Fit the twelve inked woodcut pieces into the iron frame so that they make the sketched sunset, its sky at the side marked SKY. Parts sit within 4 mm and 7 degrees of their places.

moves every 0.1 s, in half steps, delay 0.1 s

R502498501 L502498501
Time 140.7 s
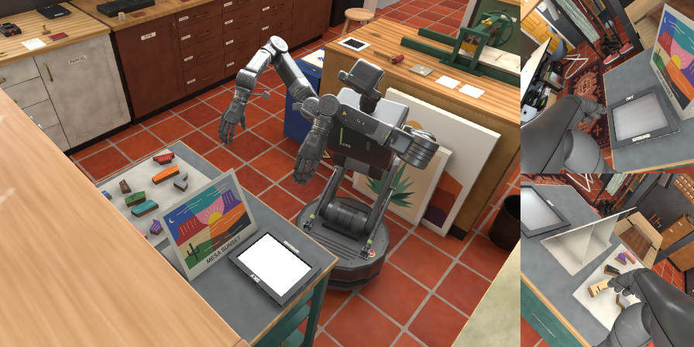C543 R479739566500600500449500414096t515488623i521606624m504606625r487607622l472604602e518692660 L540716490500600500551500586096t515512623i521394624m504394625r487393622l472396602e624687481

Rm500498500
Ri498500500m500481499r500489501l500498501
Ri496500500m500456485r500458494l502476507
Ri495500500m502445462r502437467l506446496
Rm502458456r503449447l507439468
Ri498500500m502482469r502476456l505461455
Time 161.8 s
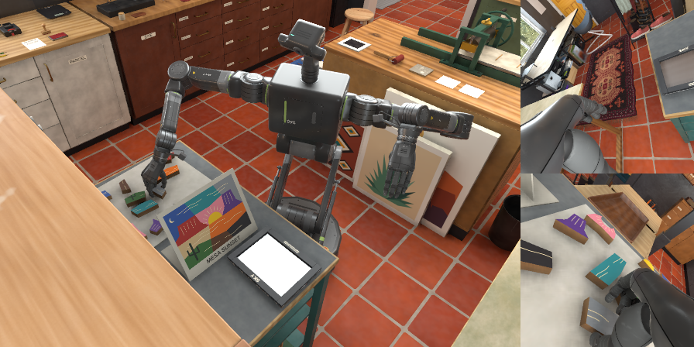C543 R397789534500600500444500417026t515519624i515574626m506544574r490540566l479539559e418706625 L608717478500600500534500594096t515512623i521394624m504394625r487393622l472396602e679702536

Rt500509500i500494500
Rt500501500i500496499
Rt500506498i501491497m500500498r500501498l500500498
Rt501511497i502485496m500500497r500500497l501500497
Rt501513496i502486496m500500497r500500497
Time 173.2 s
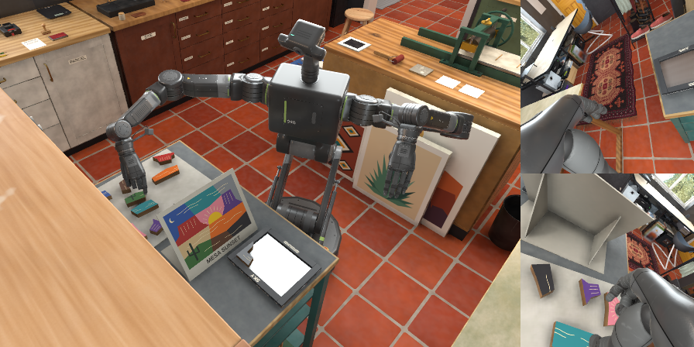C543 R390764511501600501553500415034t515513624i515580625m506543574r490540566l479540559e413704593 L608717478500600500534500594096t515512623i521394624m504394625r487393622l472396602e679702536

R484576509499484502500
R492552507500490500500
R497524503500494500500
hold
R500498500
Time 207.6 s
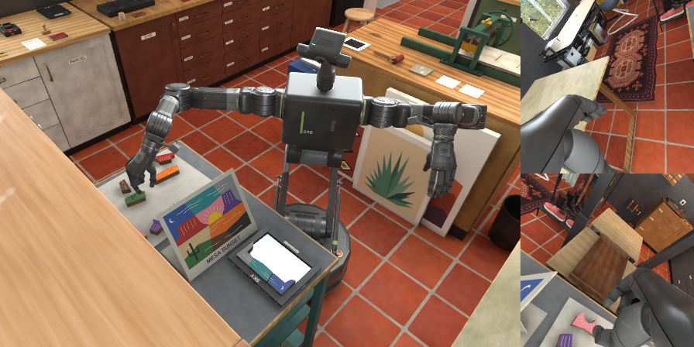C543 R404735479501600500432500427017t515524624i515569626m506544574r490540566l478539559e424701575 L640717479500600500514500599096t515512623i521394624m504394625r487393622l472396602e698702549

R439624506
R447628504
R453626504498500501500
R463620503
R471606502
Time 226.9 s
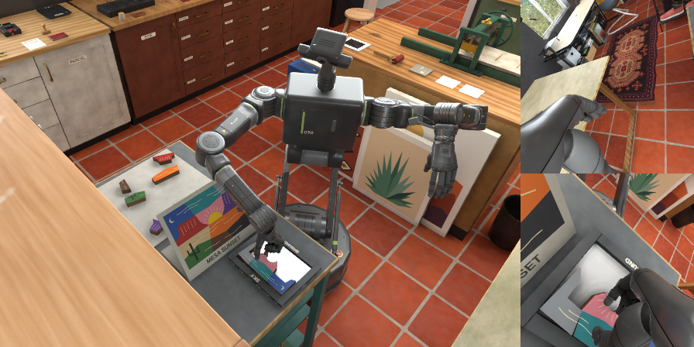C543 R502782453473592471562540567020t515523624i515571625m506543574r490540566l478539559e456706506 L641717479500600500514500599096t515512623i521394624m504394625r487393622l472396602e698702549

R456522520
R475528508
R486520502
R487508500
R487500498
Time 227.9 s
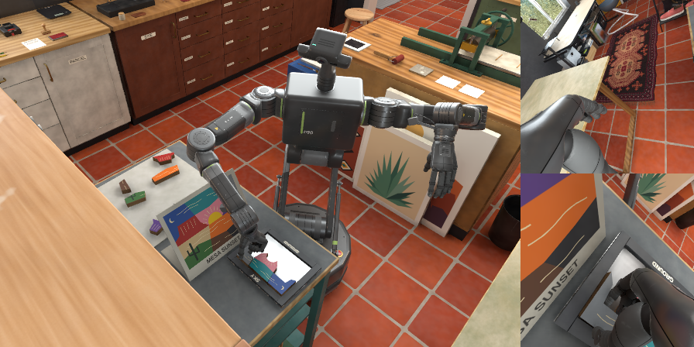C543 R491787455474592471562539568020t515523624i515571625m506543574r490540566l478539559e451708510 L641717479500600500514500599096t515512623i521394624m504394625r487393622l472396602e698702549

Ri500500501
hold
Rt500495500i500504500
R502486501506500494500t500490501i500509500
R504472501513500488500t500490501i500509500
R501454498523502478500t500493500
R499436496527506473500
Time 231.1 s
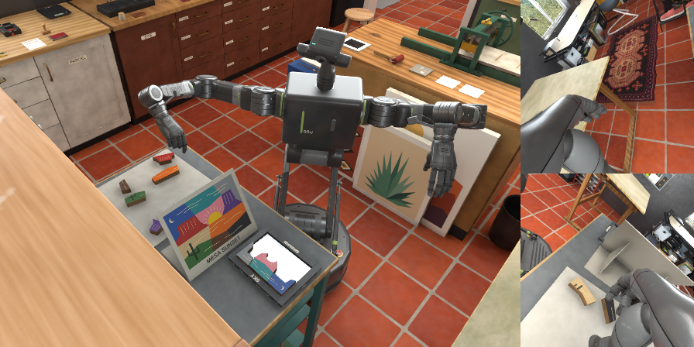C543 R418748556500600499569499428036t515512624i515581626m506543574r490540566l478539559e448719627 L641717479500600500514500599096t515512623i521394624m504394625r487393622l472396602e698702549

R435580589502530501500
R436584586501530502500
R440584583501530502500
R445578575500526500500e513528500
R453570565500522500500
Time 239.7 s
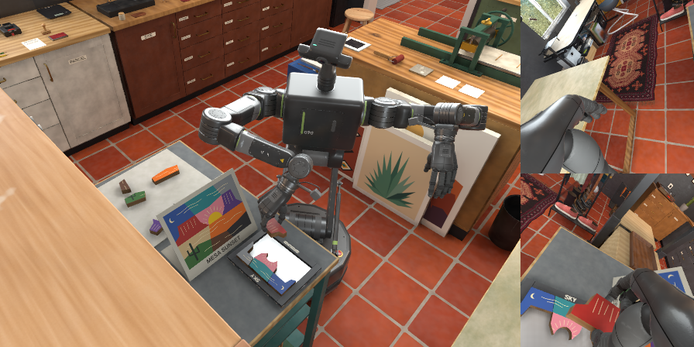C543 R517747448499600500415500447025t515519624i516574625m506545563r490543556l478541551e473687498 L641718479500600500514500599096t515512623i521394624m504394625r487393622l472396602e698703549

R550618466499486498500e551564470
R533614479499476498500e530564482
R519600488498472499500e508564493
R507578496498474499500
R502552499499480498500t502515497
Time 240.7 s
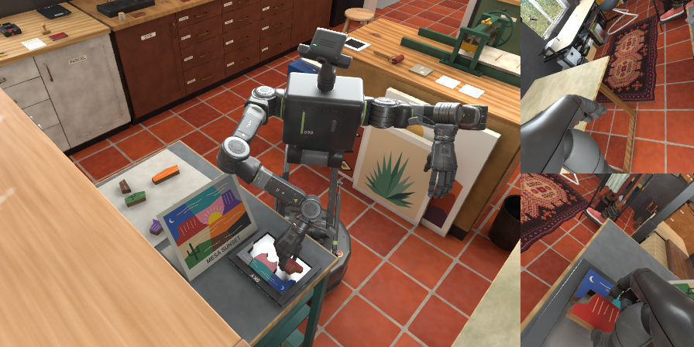C543 R528780441500600500429500429025t516520624i516574625m506545563r490543556l478541551e480705493 L641717479500600500514500599096t515512623i521394624m504394625r487393622l472396602e698702549

hold
R497498503
R495498506
hold
hold
hold
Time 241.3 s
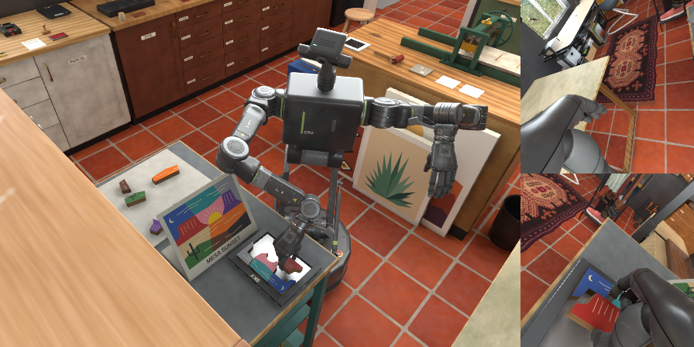C543 R527780442500600500429500429025t516520624i516574625m506545563r490543556l478541551e479705494 L641717479500600500514500599096t515512623i521394624m504394625r487393622l472396602e698702549

R501508502
R501518502500498500500
R501530504
R499530502
R498528501
R498522501
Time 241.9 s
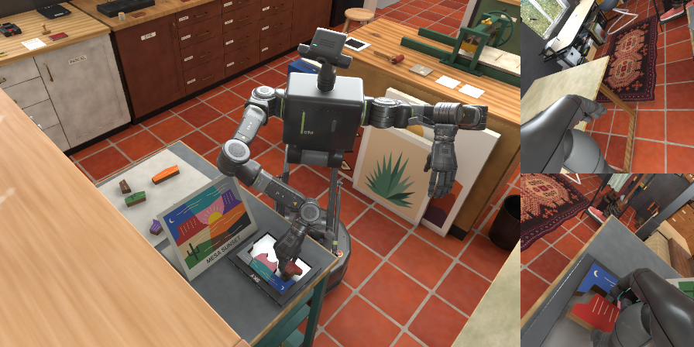C543 R528787442500600500430500429025t516520624i515574625m506545563r490543556l478541551e480709494 L641717479500600500514500599096t515512623i521394624m504394625r487393622l472396602e698702549

R499514502
R499508502
hold
hold
hold
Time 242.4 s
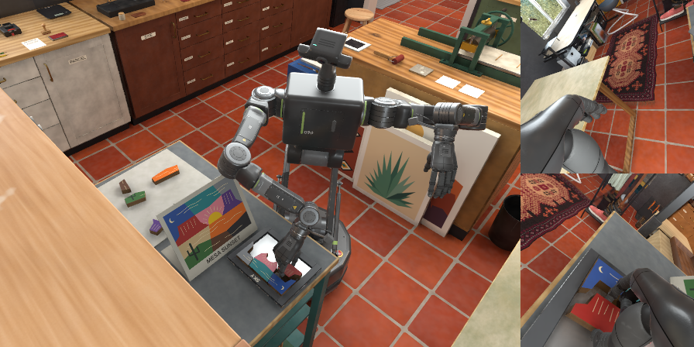C543 R528790442500600500430500429027t516518624i515575625m506545563r490543556l478541551e480711494 L641717479500600500514500599096t515512623i521394624m504394625r487393622l472396602e698702549

Rt500508499i500493499
Rt500499500i500499500
R498498501i500501500
Rt500498500i500501500
Rt500498500i500502500
Rt500498500i500503500
Rt500496500i500504500m500499504r500498504l500499502
Rm500498507l501498505
Ri500502500m500498507r500498507l500499504
Rm500500507r500500504
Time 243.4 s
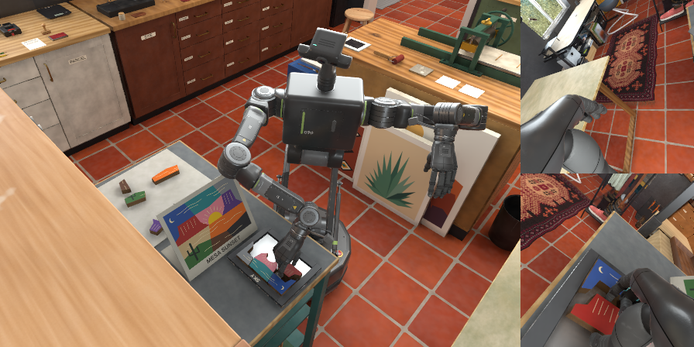C543 R528790442500600500430500429033t515514624i515580625m506544568r490541559l478540554e480711494 L641717479500600500514500599096t515512623i521394624m504394625r487393622l472396602e698702549

Rm500500505r500500504l500500502
Rr500500502
R499496502494500506500r500500502
R500490506484500515500r500500502l500500502e522490491
R500488506477500522500
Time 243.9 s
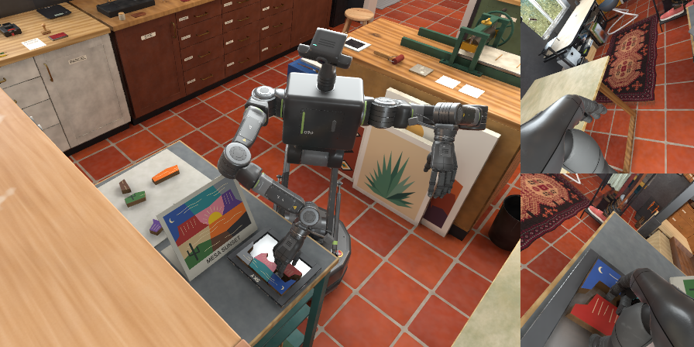C543 R527790442497600497430496429034t515513624i515580625m506543574r490541564l478540557e482710493 L641717479500600500514500599096t515512623i521394624m504394625r487393622l472396602e698702549

R499486504479500521500r500499501
R493490498486500515500l501500501
R486494490
R482498482497500503500
R482498481
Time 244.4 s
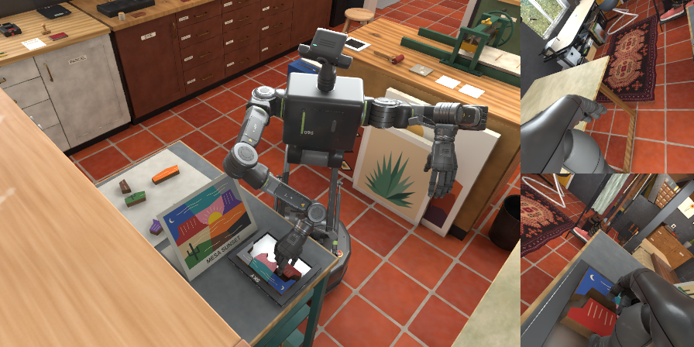C543 R526787440485598484431478431034t515513624i515580625m506543574r490540566l479540559e485709492 L641717479500600500514500599096t515512623i521394624m504394625r487393622l472396602e698703549

R487500485
R491498490
R494498495
hold
hold
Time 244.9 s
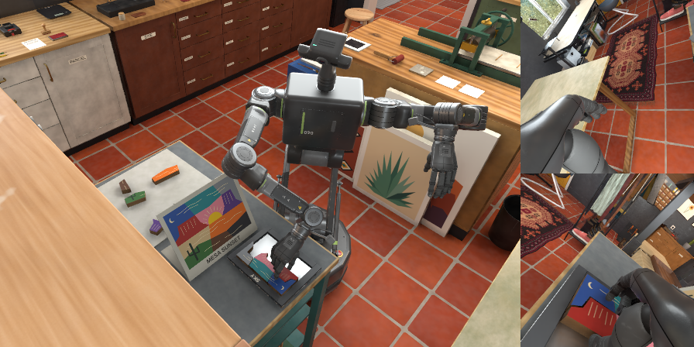C543 R523787437484597484432477431034t515513624i515580625m506543574r490540566l479540559e485710492 L641717479500600500514500599096t515512623i521394624m504394625r487393622l472396602e698703549

hold
R499484504505500494500t500496500i500504500
R500466508510500491500
R487440512513498488500e462454512
R469424516514498485500e442442522
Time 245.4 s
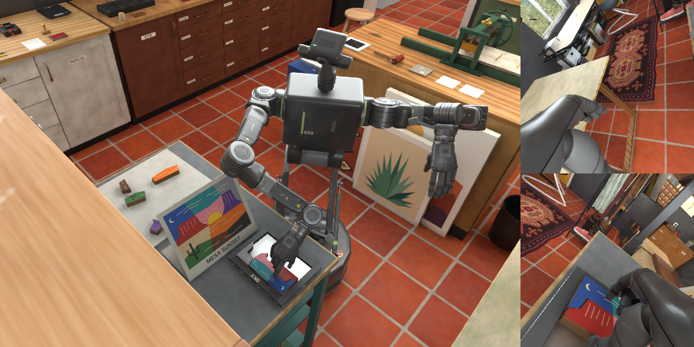C543 R524783438488599488431483430039t515510624i515584625m506543574r490540566l479540559e480705493 L641717479500600500514500599096t515512623i521394624m504394625r487393622l472396602e698702549

R446404523511496488500i500501500e421432535
R428398532508494493500e410434548
R419392535505494496500e409436559
R415392536503494497500e411436571
R412396539503494497500
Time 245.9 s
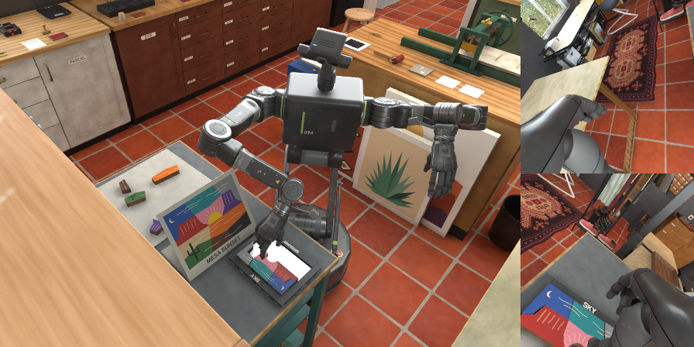C543 R508758445496600495433494426040t515509624i515585625m506543574r490540566l479540559e458688506 L641717479500600500514500599096t515512623i521394624m504394625r487393622l472396602e698702549

R410400540504494499500
R408404541504494499500
R406406541504494499500e433470596
R400410543503492497500
R396414544503492497500
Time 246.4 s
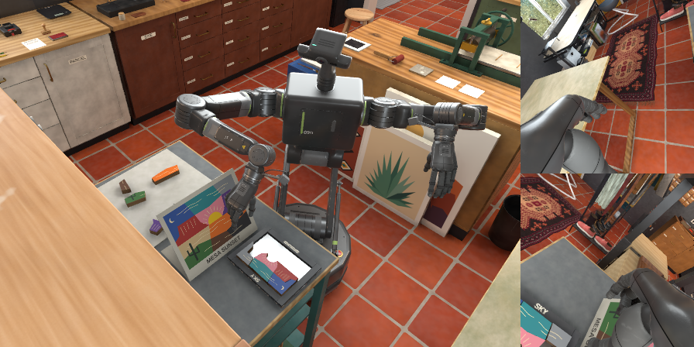C543 R481731456499600498438497421041t515509624i515585625m506543574r490540566l479540559e438680530 L641717479500600500514500599096t515512623i521394624m504394625r487393622l472396602e698703549

R395424546504492499500
R391430548502492499500
R385440549502492499500e464520596
R382448551502492499500
R380462551502492499500
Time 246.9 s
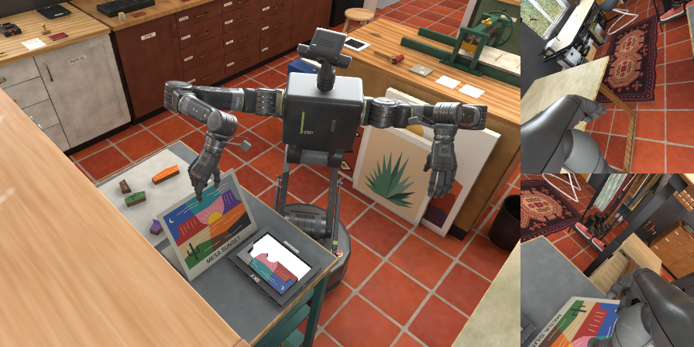C543 R456715467500600499444499417041t515509624i515585625m506543574r490540566l479540559e427685555 L641717479500600500514500599096t515512623i521394624m504394625r487393622l472396602e698702549

R376478552502490499500
R374500553501490502500
R378522552501490502500
R389550548501490502500
R400576543500490500500
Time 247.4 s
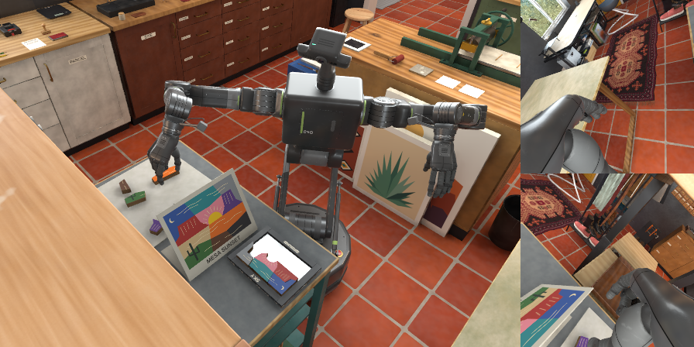C543 R424714480500600500451500413041t515509624i515585625m506543574r490540566l479540559e424698574 L640717479500600500514500599096t515512623i521394624m504394625r487393622l472396602e698702549

R421600535500490500500
R439616525501492502500
R457626517501492502500e510530539
R468632512500494500500e509524529
R480634508498494501500e506518519
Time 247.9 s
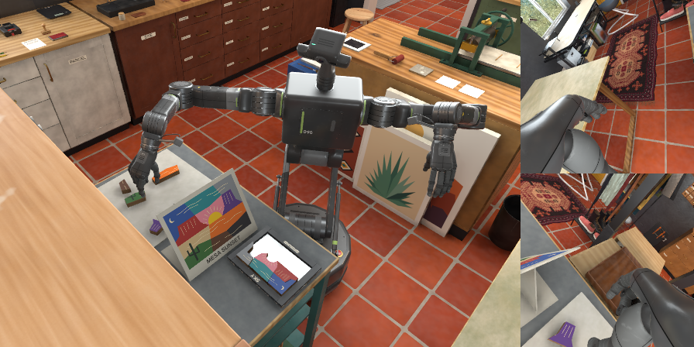C543 R406746487500600501459501409041t515509624i515585625m506543574r490540566l479540559e425707586 L640717479500600500514500599096t515512623i521394624m504394625r487393622l472396602e698703549

R489632503498494501500e504510507
R496626501e498500494
R499612498500496500500e495490483
R504586499e496488480
R503558497498498501500
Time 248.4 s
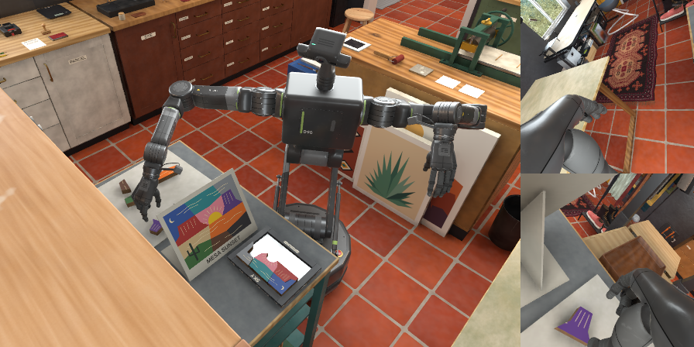C543 R404775488501600501462501407041t515509624i515585625m506543574r490540566l479540559e425706585 L640717479500600500514500599096t515512623i521394624m504394625r487393622l472396602e698702549

R503528497
R502510499
hold
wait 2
R501498498
R503498495
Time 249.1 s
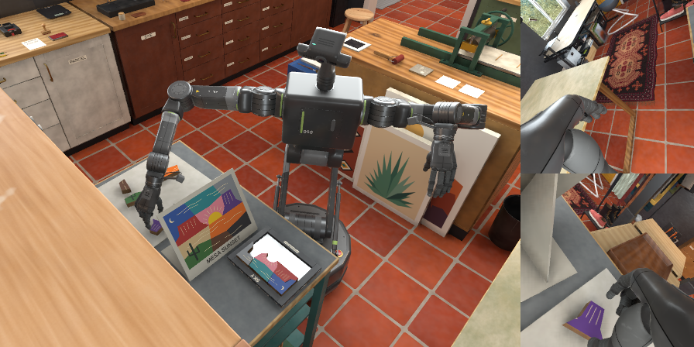C543 R404781488500600500463500407041t515509624i515585625m506543574r490540566l479540559e425706583 L640717479500600500514500599096t515512623i521394624m504394625r487393622l472396602e698702549

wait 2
R501498498
hold
R501500498
R502510499
R500524500
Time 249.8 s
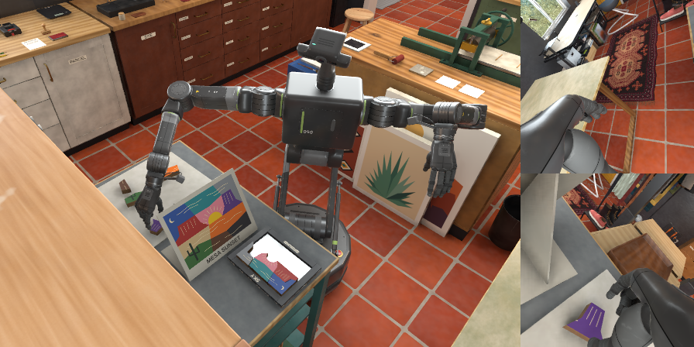C543 R405781487500600499463500407041t515509624i515585625m506543574r490540566l479540559e425706583 L640717479500600500514500599096t515512623i521394624m504394625r487393622l472396602e698702549

R500534500
R500536500
R502530499
R501520498
R500510500
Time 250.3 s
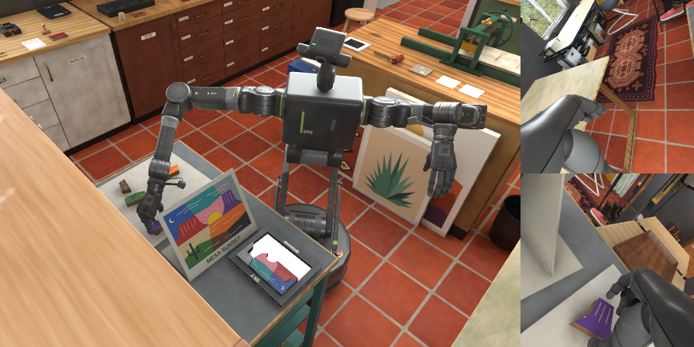C543 R405789487500600500463500407041t515509624i515585625m506543574r490540566l479540559e424705579 L640717479500600500514500599096t515512623i521394624m504394625r487393622l472396602e698702549

hold
hold
hold
Rt500505500i500496500
Rt500510500i500490500
Rt500512500i500488500
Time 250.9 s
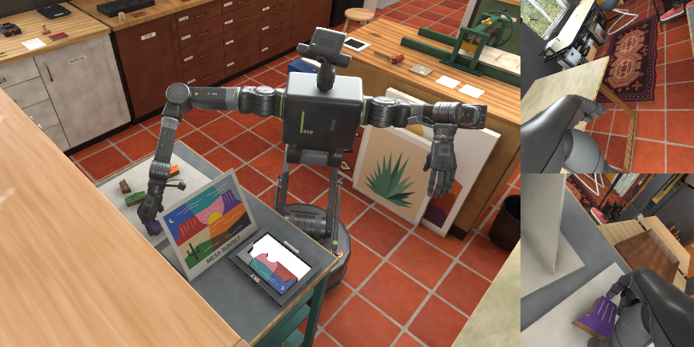C543 R405790488500600500463500407037t515511624i515583625m506543574r490540566l479540559e424705579 L640717479500600500514500599096t515512623i521394624m504394625r487393622l472396602e698702549

Rt500502500i500497500
Rt500506499i501494499m500500499r500500498l500500499
Rt500512498i501489498m500500497r500500497l500500497
Rt500513498i501487498
Rt501515498i501485498m500500497r500500497
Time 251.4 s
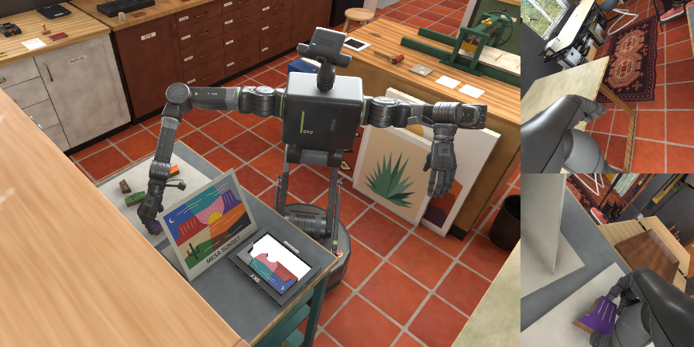C543 R405790488500600500463500407029t515516624i515577625m506543572r490540564l479540557e424705579 L640717479500600500514500599096t515512623i521394624m504394625r487393622l472396602e698702549

Rm500500497r500500497l501501498
Rm500500497l501501498
Rm500500497r500500497l501501498
Rm500500497l500500498
R501490498m500500497r500501497l500500498
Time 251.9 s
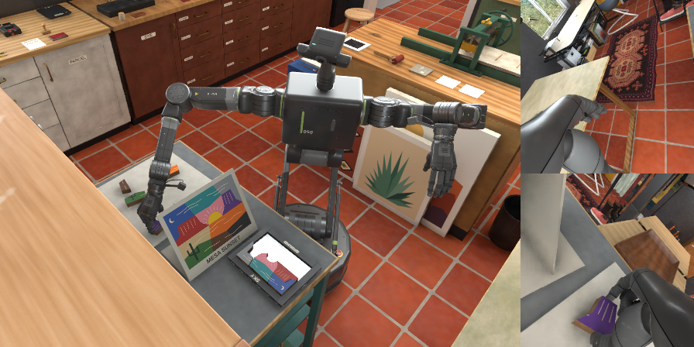C543 R405790488500600500463500407029t515516624i515577625m506543566r490540559l479541553e424705579 L640717479500600500514500599096t515512623i521394624m504394625r487393622l472396602e698702549

R501474498
R498450501500502500500m500501498l500501498
R492424509500508500500
R488402514500516500500m500501498r499501499
R486384521502526499500
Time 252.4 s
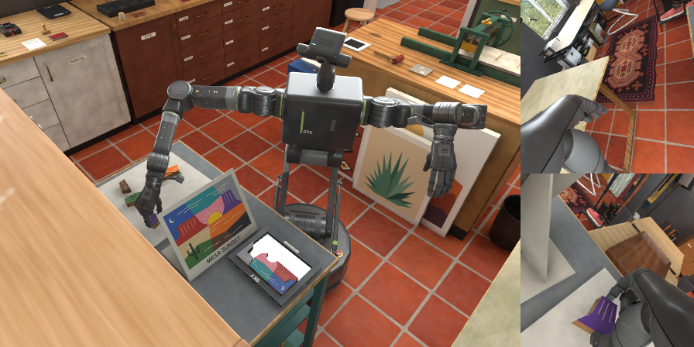C543 R403775489500600499458499409030t515516624i515577625m506544564r490541557l478542551e425706586 L640717479500600500514500599096t515512623i521394624m504394625r487393622l472396602e698702549

R489370524502534499500
R499364523502540499500r500501499
R516366518500540500500
R541372511502540499500
R565384501502538499500
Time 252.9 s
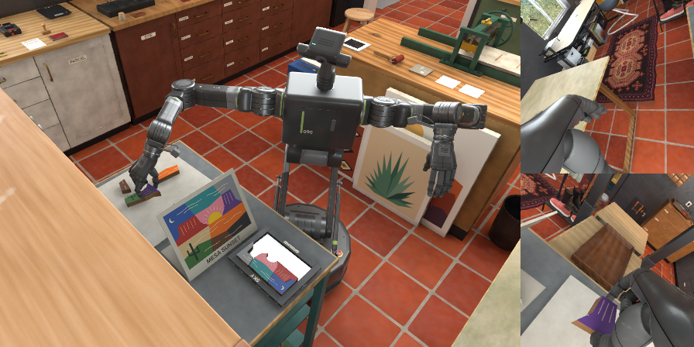C543 R405742495500600499430500428030t515516624i515577625m506545563r490542556l478542551e426707590 L640717479500600500514500599096t515512623i521394624m504394625r487393622l472396602e698702549

R593400491502532499500
R612422483502528499500
R624444475502522499500
R632462468502516499500
R638478466502512499500e500446402 Le500502500
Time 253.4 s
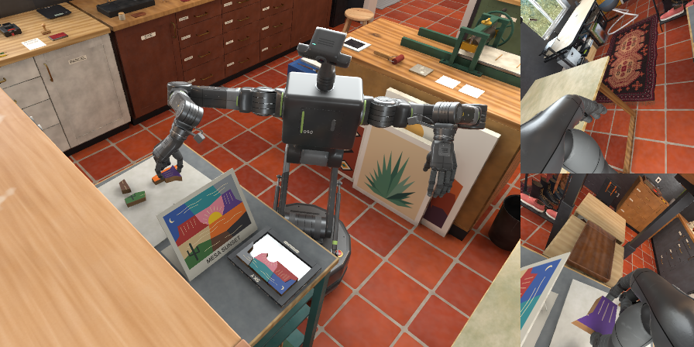C543 R433723491500600499416499446030t515516624i515577625m506545563r490542556l478542551e424699574 L640717479500600500514500599096t515512623i521394624m504394625r487393622l472396602e698702549

R636490465502510499500e510436397
R636496465502508499500
R635506463
R635514461502502499500e543438380
R633524462e559424386
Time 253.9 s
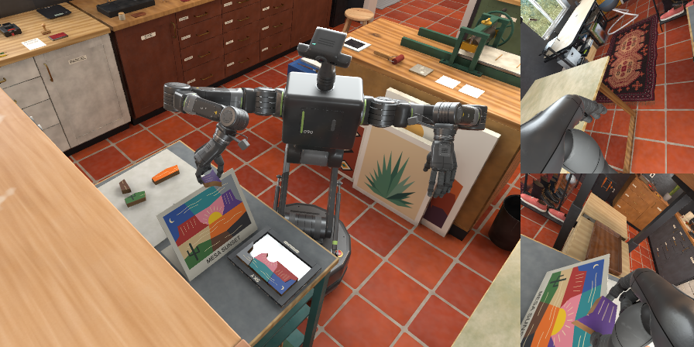C543 R468723483500600500413499451030t515516624i515577625m506545563r490542556l478542551e430683546 L641717479500600500514500599096t515512623i521394624m504394625r487393622l472396602e698703549

R628534461e575412396 Le503494503
R622546461499498498500e584432397
R609564461499494498500e582468400
R595584461501490498500
R574600463499486498500
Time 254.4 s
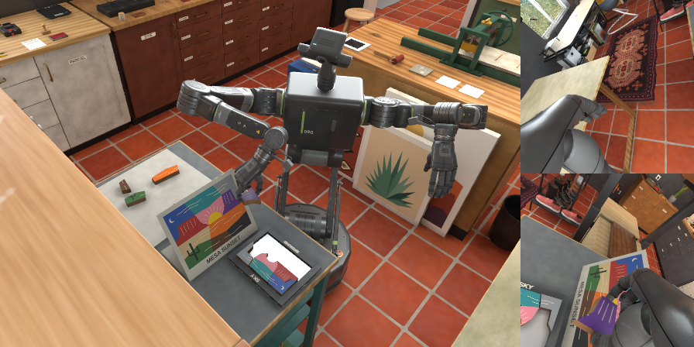C543 R498738473499600500414499448030t515516624i515577625m506545563r490542556l478542551e451671519 L641717479500600500514500599096t515512623i521394624m504394625r487393622l472396602e698702549

R554614465499482498500
R531626470499480498500
R511626474499478498500
R494620481499478498500
R487600485498482499500
